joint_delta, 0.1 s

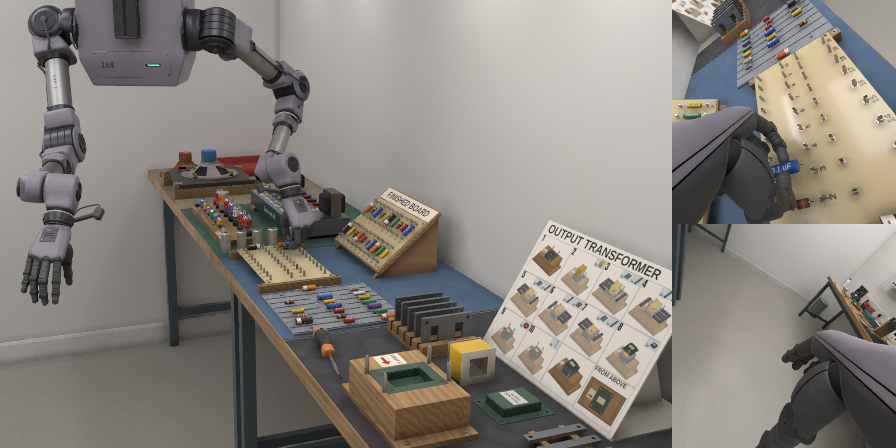R joints 26 -12 61 164 51 -172, 621 -38 901, 0 -1 -100, 100 0 0, 96, tips 15 -12 123, 26 105 124, 5 106 125, -16 106 122, -40 102 103. L joints -60 31 113 -8 -42 72, 100 424 847, -21 -14 -97, -76 -59 26, 1, tips 15 -34 108, 22 -57 109, 5 -44 63, -12 -43 56, -28 -41 51. Torso joints 606. Base. Camera 2275 601 1516, -96 -2 -27, -3 100 1

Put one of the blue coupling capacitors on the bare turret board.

L494488481474539537499t502495499i500506497m500499500r500500500l500501501 B500500500
